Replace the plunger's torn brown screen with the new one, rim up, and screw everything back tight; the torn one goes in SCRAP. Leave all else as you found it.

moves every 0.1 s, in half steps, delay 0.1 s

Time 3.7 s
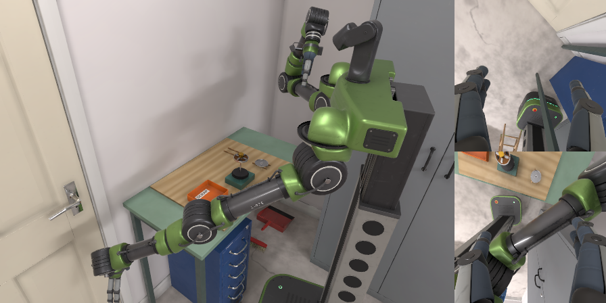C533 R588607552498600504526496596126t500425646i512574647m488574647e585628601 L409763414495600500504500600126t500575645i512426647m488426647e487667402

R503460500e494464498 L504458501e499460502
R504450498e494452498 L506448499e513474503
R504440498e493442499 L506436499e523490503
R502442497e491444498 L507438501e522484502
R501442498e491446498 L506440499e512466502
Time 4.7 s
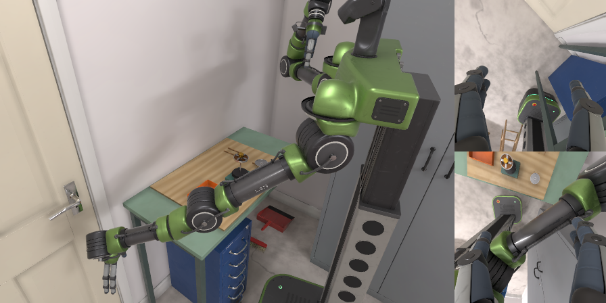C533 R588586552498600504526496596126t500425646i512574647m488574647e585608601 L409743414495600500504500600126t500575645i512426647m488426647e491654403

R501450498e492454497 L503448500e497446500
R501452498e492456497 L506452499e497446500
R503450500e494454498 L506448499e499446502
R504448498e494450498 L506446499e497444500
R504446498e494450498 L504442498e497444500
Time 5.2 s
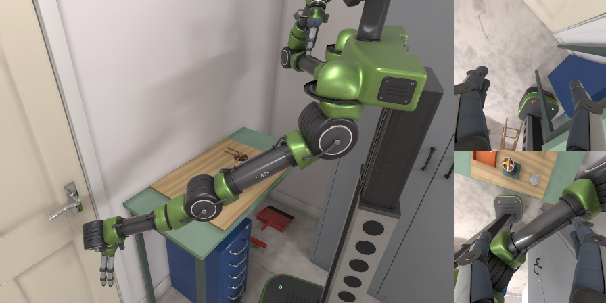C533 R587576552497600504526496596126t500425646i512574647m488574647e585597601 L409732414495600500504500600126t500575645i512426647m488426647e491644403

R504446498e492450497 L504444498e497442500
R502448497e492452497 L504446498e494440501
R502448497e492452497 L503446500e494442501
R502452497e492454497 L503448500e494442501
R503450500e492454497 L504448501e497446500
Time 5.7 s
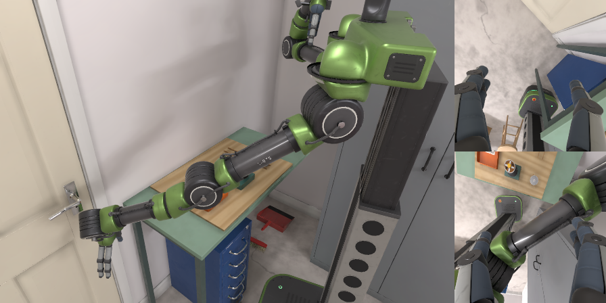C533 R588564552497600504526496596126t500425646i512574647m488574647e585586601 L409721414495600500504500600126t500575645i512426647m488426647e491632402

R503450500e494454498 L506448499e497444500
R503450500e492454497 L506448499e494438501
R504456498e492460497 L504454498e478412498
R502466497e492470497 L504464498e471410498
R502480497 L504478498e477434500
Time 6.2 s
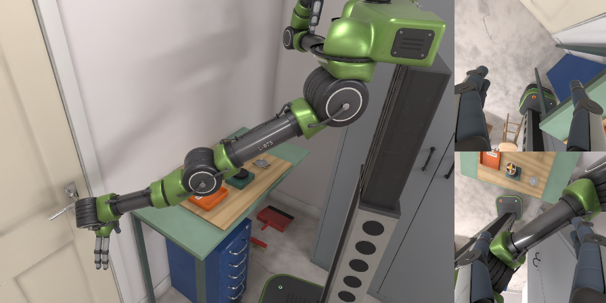C533 R588554552498600504526496596126t500425646i512574647m488574647e585575601 L409710415496600500504500600126t500575645i512426647m488426647e490620402

Le490472500
hold
hold
hold
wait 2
R502498497
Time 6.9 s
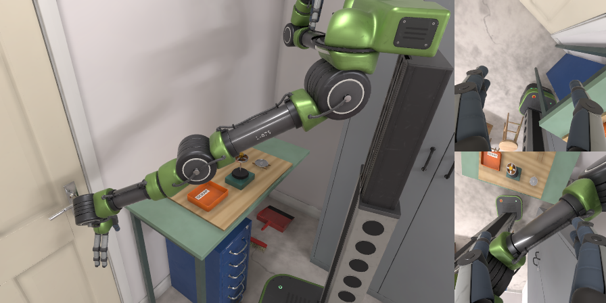C533 R588552552498600504526496596126t500425646i512574647m488574647e585573601 L408708414495600500504500600126t500575645i512426647m488426647e487612402

R502500494496500499500
R501502486490502497500
R499504479482504496500
R498504470477506494500
R497502465471506492500
R498502458465506490500
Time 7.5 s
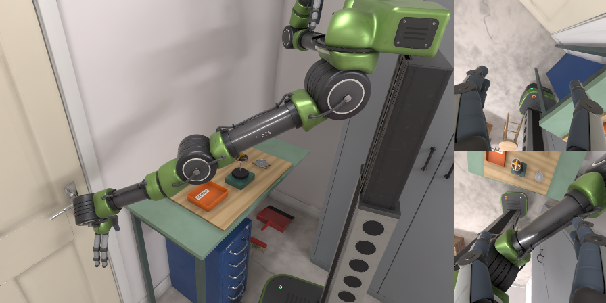C533 R587552549500600496528504596126t500425646i512574647m488574647e584576600 L408708414496600500504500600126t500575645i512426647m488426647e487612402

R497498452457508486500
R495494445451508484500
R495486442445508482500
R494480439439506477500
R494470439434506473500
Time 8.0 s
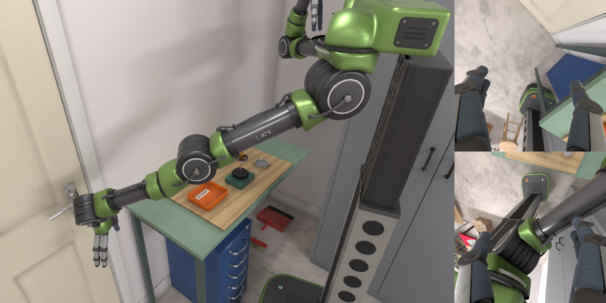C533 R586552538509593464535531589126t500425646i512574647m488574647e580587597 L408708414495600500504500600126t500575645i512426647m488426647e487612402

R493458441430504470500
R491446447425502466500
R490436459420500462500
R487426472415496459500
R483416489411492458500
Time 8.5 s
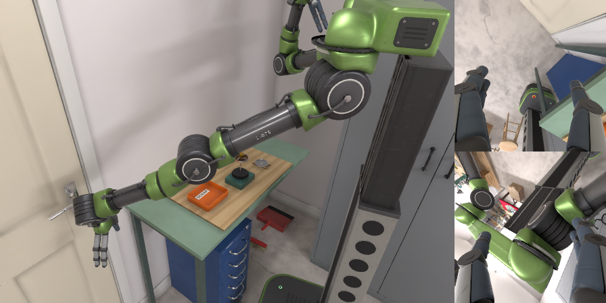C533 R584542525525558423548561562126t500425646i512574647m488574647e575605589 L408708414495600500504500600126t500575645i512426647m488426647e487612402

R480412509408488455500
R474412530405484453500
R467416555400480452500
R459426580398476452500
R451442604395472455500
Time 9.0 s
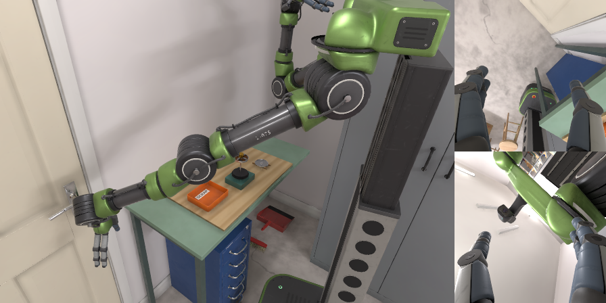C533 R579521528542486410568570521126t500425646i512574647m488574647e574627572 L408708414496600500504500600126t500575645i512426647m488426647e487612402

R446466626394470457500
R441494642391468460500
R439526654389468466500
R439562661387470472500
R444600660386472476500
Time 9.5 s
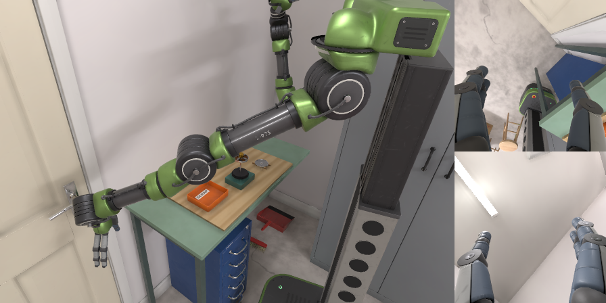C533 R566513556541417462587548490126t500425646i512574647m488574647e581647548 L408708414496600500504500600126t500575645i512426647m488426647e487612402

R451636652387476482500
R463670637387480487500
R475700615388486490500
R490718587390492494500
R501726557396500496500
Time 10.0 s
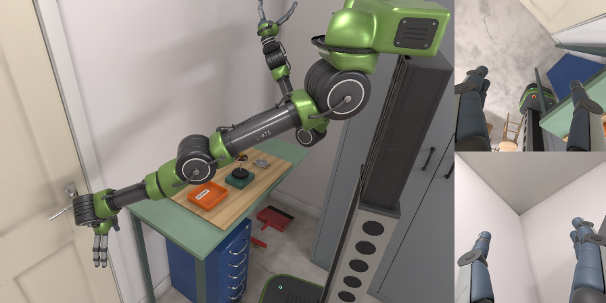C533 R555543590528415544595519477126t500425646i512574647m488574647e599658522 L408708414496600500504500600126t500575645i512426647m488426647e487612402

R507724533400506495500
R509724525402508491500
R506726525400508487500
R500722528400502482500
R496708528405496478500
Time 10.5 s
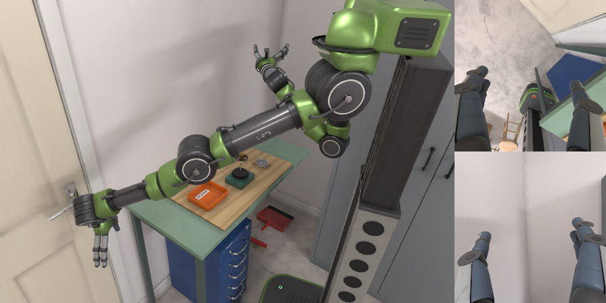C533 R555593600527466590595493469126t500425646i512574647m488574647e618659506 L409708414496600500504500600126t500575645i512426647m488426647e487612402

R492686519413490477500
R490664510422484479500
R485646496428478481500
R483632486433474485500
R479618475437470489500
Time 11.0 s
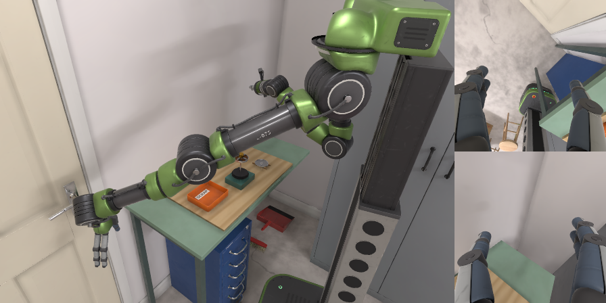C533 R553635604519523596592463491126t500425646i512574647m488574647e619659504 L408708414496600500504500600126t500575645i512426647m488426647e487612402

R478604467441468491500
R475592460447464493500
R475578455450462496500
R476566450456462498500
R477554446459462500500
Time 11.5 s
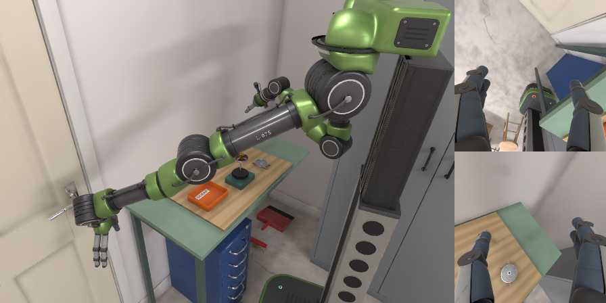C533 R547659596500560580587460530126t500425646i512574647m488574647e617659504 L408708414496600500504500600126t500575645i512426647m488426647e487612402

R478542447462462503500
R480532448466462504500
R483524451469464506500
R486518453474468507500
R488512457477470507500
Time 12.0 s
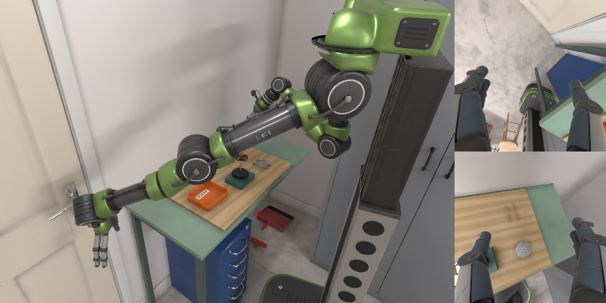C533 R541668584479579558574474562126t500425646i512574647m488574647e616659504 L409708414496600500504500600126t500575645i512426647m488426647e487612402

R490508461481472508500
R492504468484476508500
R494502472487480507500
R496498476489482507500
R498498480492486504500
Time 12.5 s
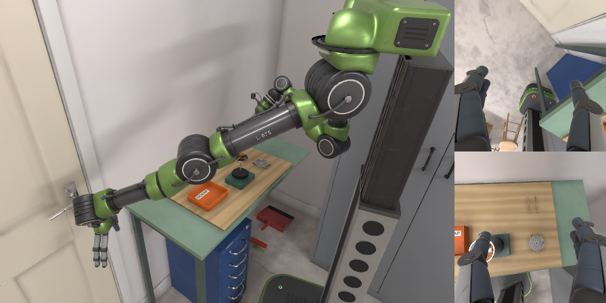C533 R538670575465584541561487579126t500425646i512574647m488574647e615659504 L409708414496600500504500600126t500575645i512426647m488426647e487612402

R500498487495490503500
R501498493
hold
hold
R503500500
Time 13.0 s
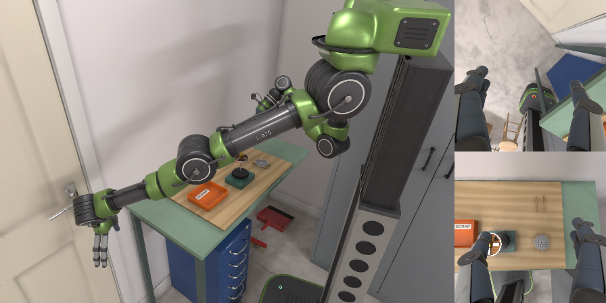C533 R537670572460585535555492583126t500425646i512574647m488574647e615659505 L409708414496600500504500600126t500575645i512426647m488426647e487612402

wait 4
R504500501
hold
hold
R504498501
hold
hold
B496499495
B485497482
B470495464
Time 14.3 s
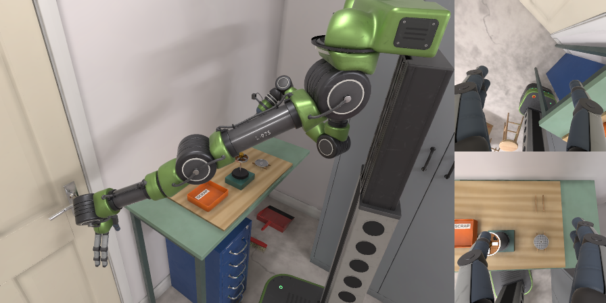C533 R539670573461585535556492582126t500425646i512574647m488574647e615659504 L409708416496600500505500600126t500575645i512426647m488426647e487612403

B456493448
B448492439
B447491438
B454492445
B466494458
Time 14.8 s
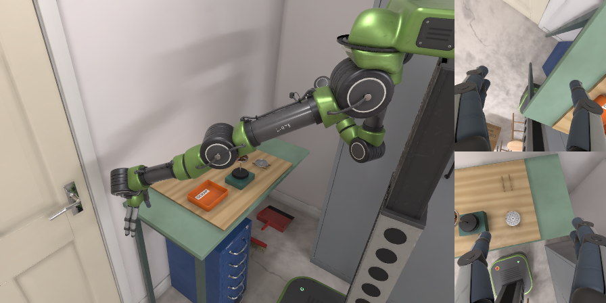C533 R589670577467585542571492570126t500425646i512574647m488574647e646659496 L430707449495600501524500597126t500575645i512426647m488426647e502612419

B482497477
hold
hold
hold
hold
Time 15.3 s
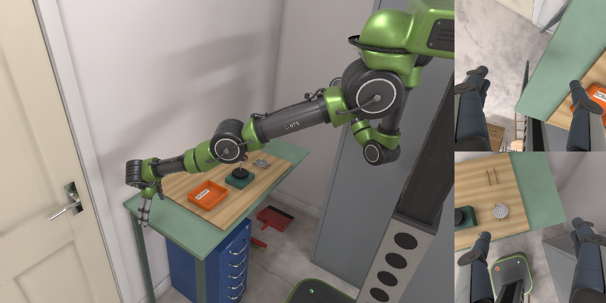C533 R600670577471585544575492566126t500425646i512574647m488574647e658659492 L435708457496600501529500596126t500575645i512426647m488426647e508612426

hold
hold
hold
hold
hold
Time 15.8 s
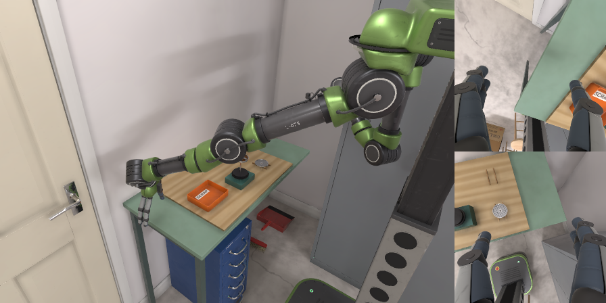C533 R602670577470585544575492566126t500425646i512574647m488574647e658659491 L436707457495600501529500596126t500575645i512426647m488426647e508612426

hold
hold
hold
L512492507500502503500t500495500i500505500m500505500
L523488516502506507500t500488500i500512500m500512500
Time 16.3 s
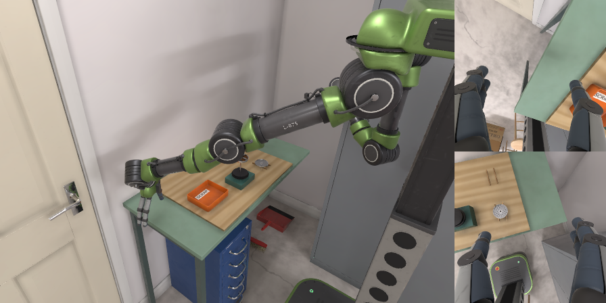C533 R601670577471585544575492566126t500425646i512574647m488574647e658659491 L435708458496600501529500596126t500575645i512426647m488426647e508612426

L542482531504512511500t500488500i500512500m500512500
R502500501 L556474542505518517500t500489500i500511500m500511500
L572466560508524522500t500489500i500511500m500511500
L584462571510528526500t500489500i500511500m500511500
L593458582510532529500t500489500i500511500m500511500
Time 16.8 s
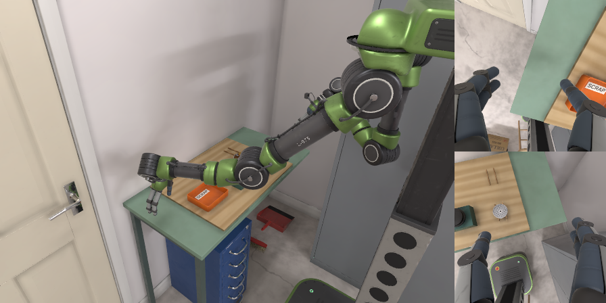C533 R601670577471585544575492566126t500425646i512574647m488574647e658659492 L445703466485599506540500592095t500557646i512445647m488445647e527634426

L595456583512534530500t500489500i500511500m500511500
L594458585510534529500t500489500i500511500m500511500
L594460585509534525500t500489500i500511500m500511500
L594464587503534515500t500489500i500512500m500512500
L594466587499534507500t500488500i500512500m500512500
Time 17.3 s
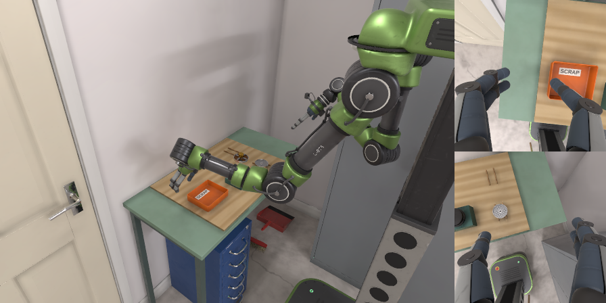C533 R601670577470585544575492566126t500425646i512574647m488574647e658659492 L464694485468593518561505579062t500540646i512461647m488461647e549649427

L594470590491536498500t500496499i500503499m500503499
L594470590488536493500t500484495i500512497m500512497
L595472593484536488500t500498500i500501500m500501500
L596472591483536486500t500486496i500512498m500512498
L598476593483536486500t500504502i500499501m500499501
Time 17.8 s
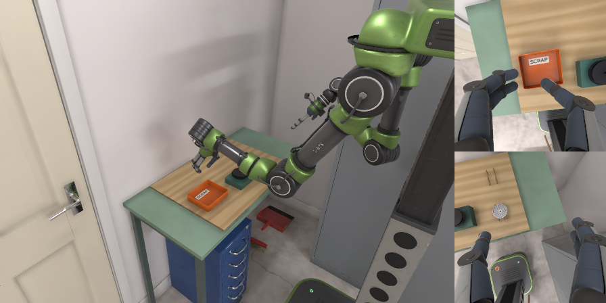C533 R601670577471585544575492566126t500425646i512574647m488574647e658659492 L485688504476595519580508560037t500526644i512472646m488472646e554650433

L598480593483536486500
L598488593483536486500
L598496593483536486500
L598500593483536486500
L596504594483536486500
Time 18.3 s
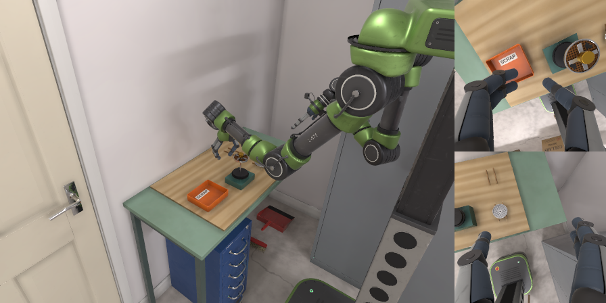C533 R601670577470585544575492566126t500425646i512574647m488574647e658659492 L506686525489599510593506535040t500529645i512472646m488472646e553644448

L590504586484534488500
L582506577486530489500
L564504558492524491500
L544502538495516493500
L524500519
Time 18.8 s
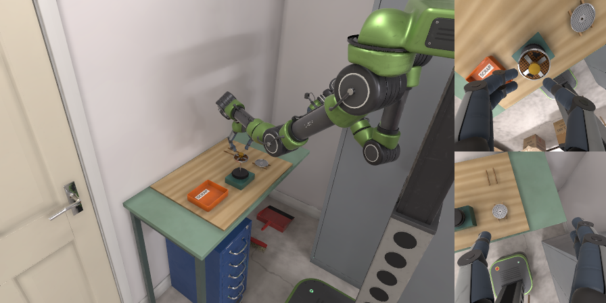C533 R601670578470585544575492566126t500425646i512574647m488574647e658659492 L523687542499600501599501513040t500529645i512472646m488472646e553633465

L511498506
hold
hold
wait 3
L501498496
L499498494
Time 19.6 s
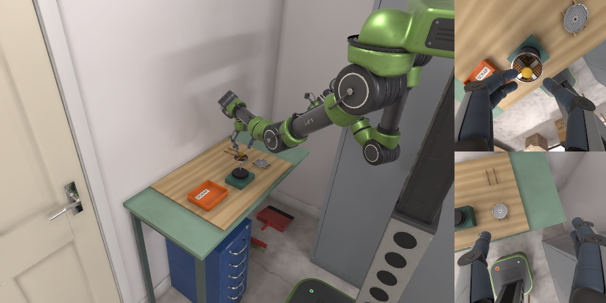C533 R601670578470585544575492566126t500425646i512574647m488574647e658659492 L525687544500600500599500511040t500529645i512472646m488472646e554631468

hold
hold
L501498496
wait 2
L500502497500504500500t500495500i500504500m500504500
L500508497500508500500
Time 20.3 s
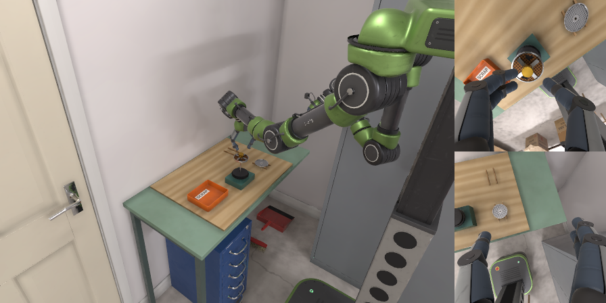C533 R601670578470585544575492566126t500425646i512574647m488574647e658659492 L525687543500600500599500511040t500529645i512472646m488472646e554631468

L498516496500516500500t500495500i500504500m500504500
L498524496500522500500t500496499
L498530496500528500500t500486495i500510497m500510497
L497532498500534500500t500496499i500502500m500502500
L500530497500534500500t500490497i500508498m500508498
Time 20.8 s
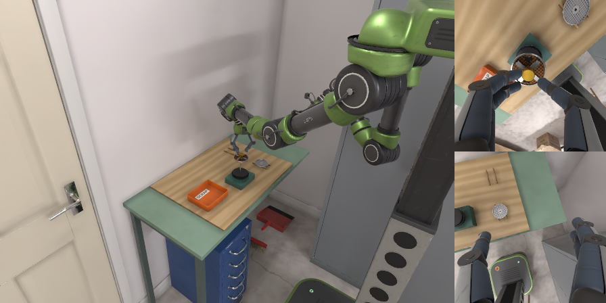C533 R601670578470585544575492566126t500425646i512574647m488574647e658659492 L525692543500600500600500496020t500517643i512480645m488480645e552629470

L500524497500530500500t500507503i500497502m500497502
L501516496500522500500
L500508497500514500500
L501504496
Li500499500m500499500
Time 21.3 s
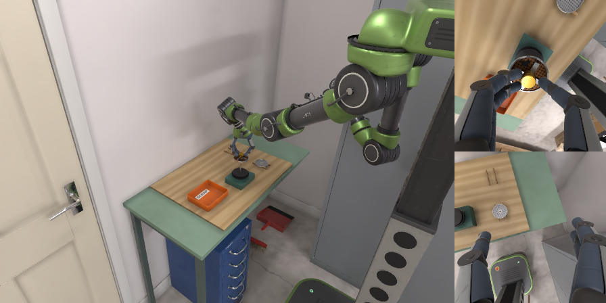C533 R601670578470585544575492566126t500425646i512574647m488574647e658659492 L525697543500600500598500478027t500522646i512479647m488479647e551624474

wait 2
Lt500494500i500505500m500505500
hold
Lt500494500i500505500m500505500
Lt500494500i500506500m500506500
Lt500494497i500505498m500505498
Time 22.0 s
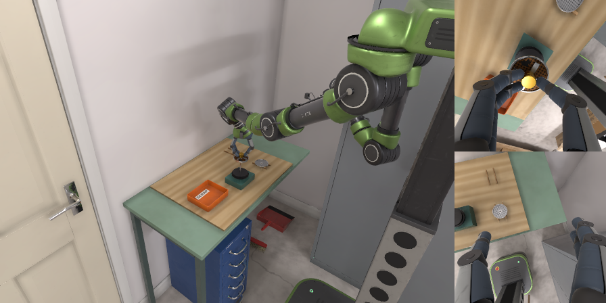C533 R601670578470585544575492566126t500425646i512574647m488574647e658659492 L524697543500600500597500478019t500518646i512482647m488482647e551623474

Lt500481491i500515494m500515494
Lt500471483i500523489m500523489
Lt500468481i500526487m500526487
Li500526487
L502496497500496500500
L502496497500488500500
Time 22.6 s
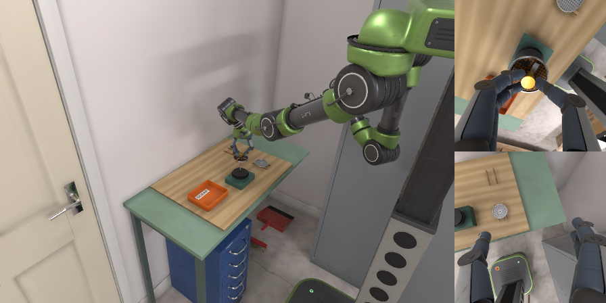C533 R601670578470585544575492566126t500425646i512574647m488574647e658659492 L524697543500600500597500478014t500515644i512484646m488484646e551623474

L502496497500478500500
L502496497500466500500
L501496498500452500500
L501496498500442500500
L500496497500436500500
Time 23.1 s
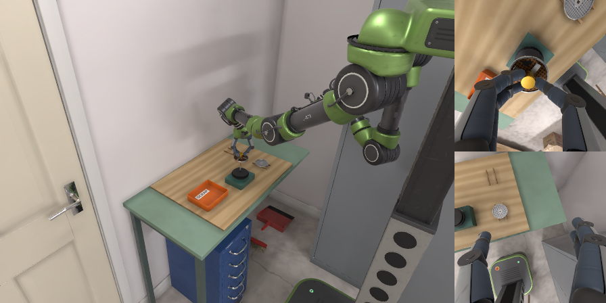C533 R601670578470585544575492566126t500425646i512574647m488574647e658659492 L525697544500600499600500496014t500515644i512484646m488484646e552627471

L502496497501446498500
L502496497501466498500
hold
hold
hold
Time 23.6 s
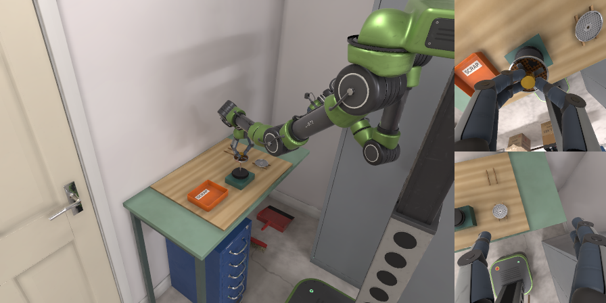C533 R601670578470585544575492566126t500425646i512574647m488574647e658659492 L525697544500600499596500529014t500515644i512484646m488484646e554633466

hold
hold
Lt500470483m500526487
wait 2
L500496497500458500500t500473486i500524489m500524489
L500496497500414500500t500476488i500522491m500522491
L500496497500380500500t500477489i500520491m500520491
L501496498503372500500t500478490i500519492m500519492
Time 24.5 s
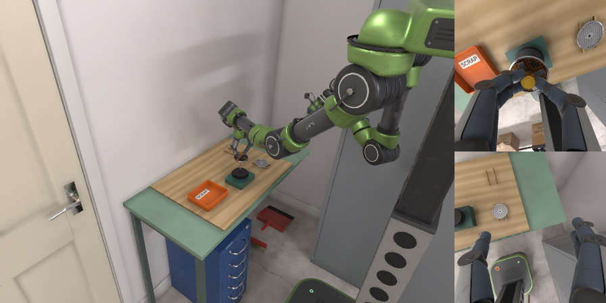C533 R601670578470585544575492566126t500425646i512574647m488574647e658659492 L524697544500600499588501548014t500515644i512484646m488484646e556636463

L501496498502370501500t500479490
L501498498502370501500t500480491i500518493m500518493
L498498499502370501500
L498498499503376500500i500517493
L500496500503412500500t500481492
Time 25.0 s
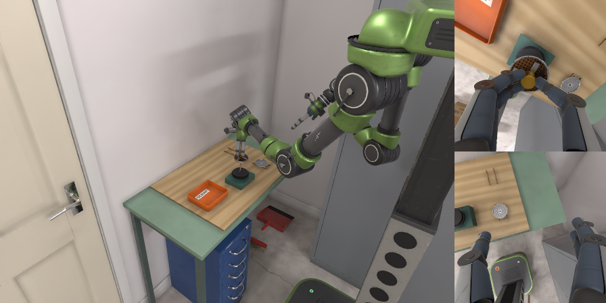C533 R601670577470585544575492566126t500425646i512574647m488574647e658659492 L524697544500600499511501599014t500515645i512484646m488484646e565646452

Lm500517493
L501496498502486501500
hold
hold
Lt500485494i500513495m500513495
